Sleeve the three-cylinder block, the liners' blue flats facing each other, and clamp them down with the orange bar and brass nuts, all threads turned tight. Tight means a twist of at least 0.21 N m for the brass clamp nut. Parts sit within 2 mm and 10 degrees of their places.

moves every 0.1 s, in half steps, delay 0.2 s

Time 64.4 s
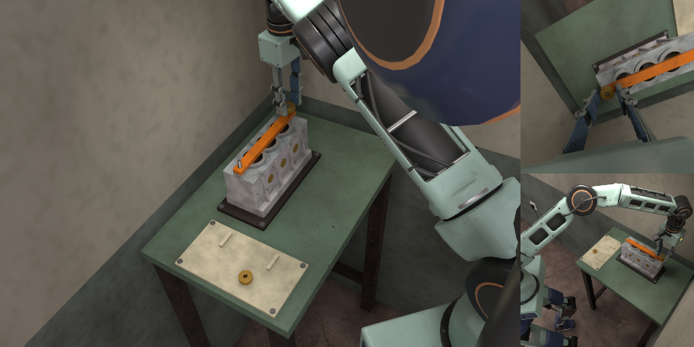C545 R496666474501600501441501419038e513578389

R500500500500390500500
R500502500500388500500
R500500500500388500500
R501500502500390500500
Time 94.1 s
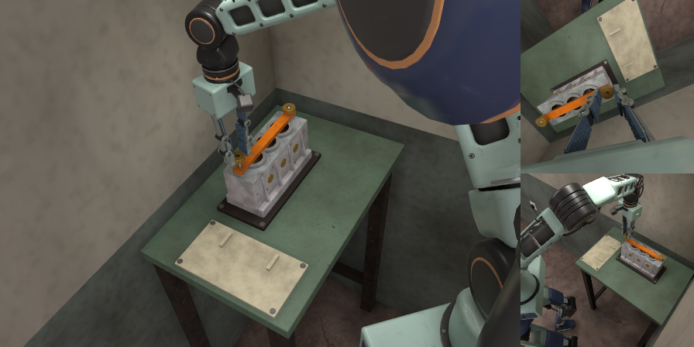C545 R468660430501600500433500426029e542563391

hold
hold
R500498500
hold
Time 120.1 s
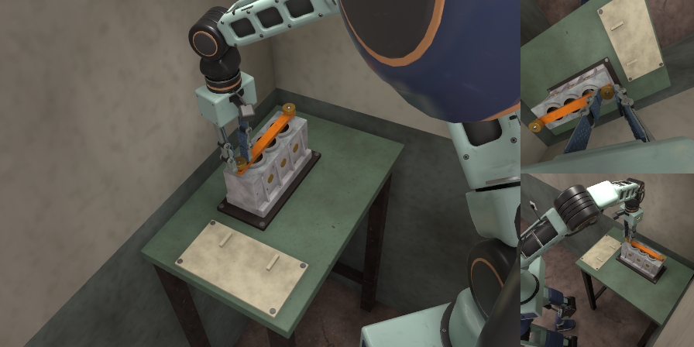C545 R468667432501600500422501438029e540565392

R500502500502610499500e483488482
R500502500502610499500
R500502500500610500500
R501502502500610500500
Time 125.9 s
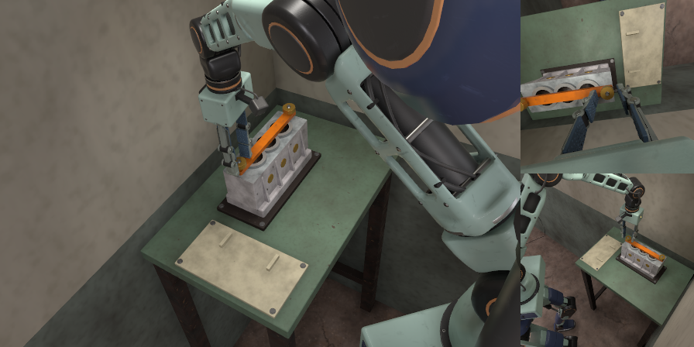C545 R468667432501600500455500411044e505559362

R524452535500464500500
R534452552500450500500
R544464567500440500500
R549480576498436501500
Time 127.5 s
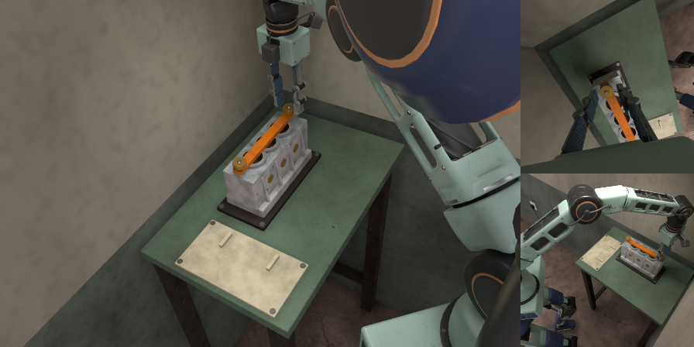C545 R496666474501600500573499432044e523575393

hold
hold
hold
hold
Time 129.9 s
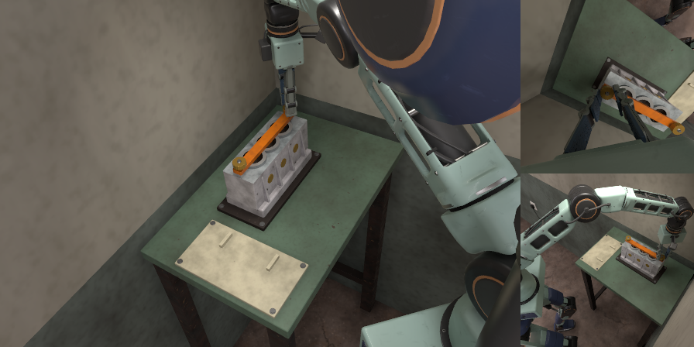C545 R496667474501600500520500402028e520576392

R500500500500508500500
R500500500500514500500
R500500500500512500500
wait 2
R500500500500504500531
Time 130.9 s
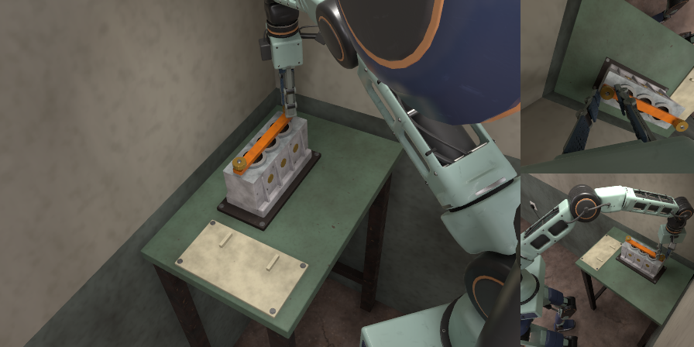C545 R496667474500600500514500401041e520577392

hold
R500496500
R502492499
R503478494503500501500
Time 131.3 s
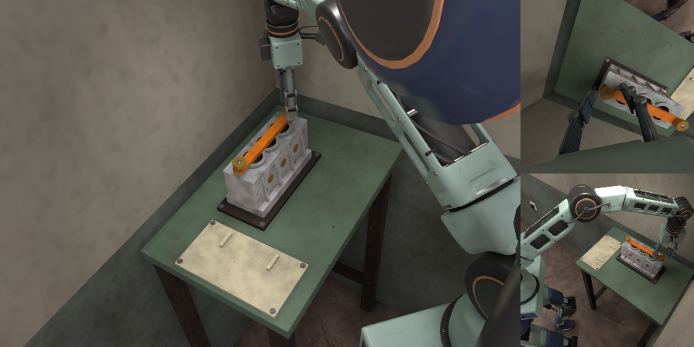C545 R496667474501600500513500401060e520577392

R506462483506500503500
R514446467513500507500
R522436449520500507500
R528432432525500509500
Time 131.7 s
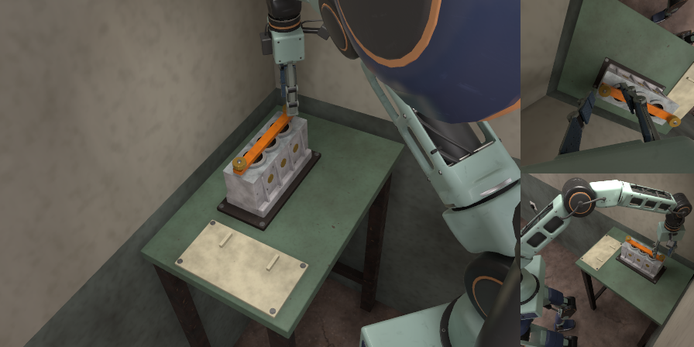C545 R497661472499600504513504401060e521571389

R533438420526500510500
R537454418525500511500
R534470422522500511500
R527484437517500506500
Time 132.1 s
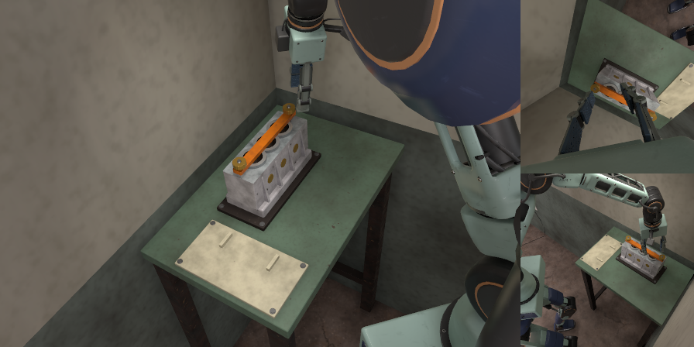C545 R503647457491597523512524404060e529547366

R516496459509500504500
R507504480504500503500
R503504494
hold
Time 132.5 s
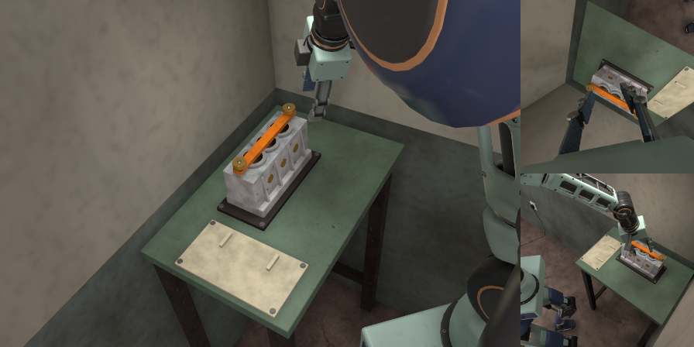C545 R508644445485593535510536407060e540536348

hold
hold
hold
hold
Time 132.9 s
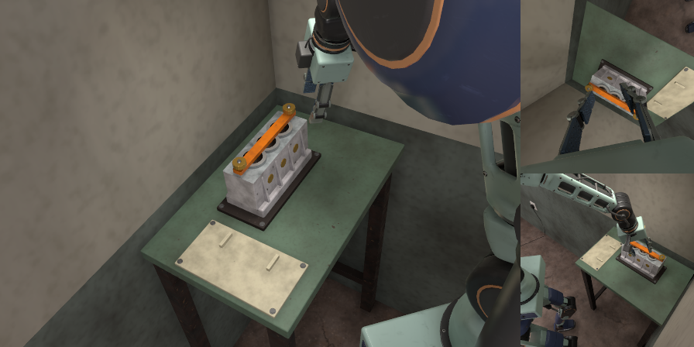C545 R508644445485593535510537407060e541535348

hold
hold
hold
hold
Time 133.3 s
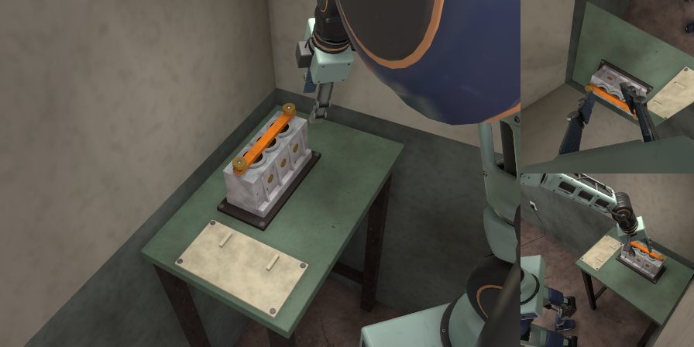C545 R508644445485593535510536407060e541535348

hold
hold
hold
hold
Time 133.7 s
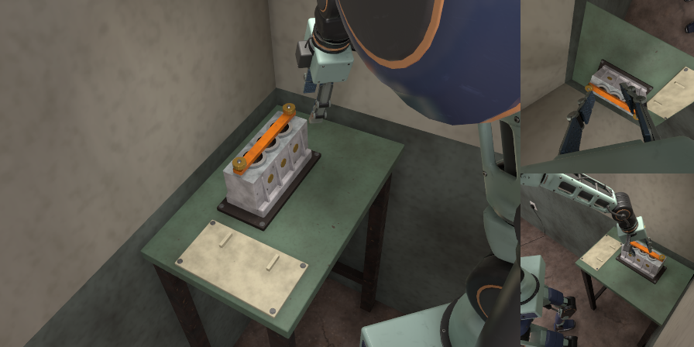C545 R508644445485593535510536407060e541535348

done
